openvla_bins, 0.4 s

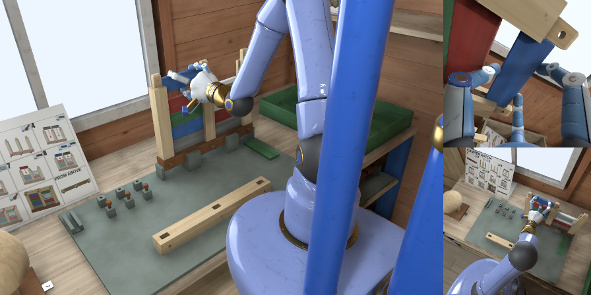R -116 -208 1115, -64 -38 67, -4 -85 -52, 64, tips 0 -38 148, 35 22 147, -35 22 147. Base. Camera 1519, -3 -85 -53

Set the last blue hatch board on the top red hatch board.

129 130 127 128 128 128 123 128 124 129 131 131 128 126 130 128 128 128 128
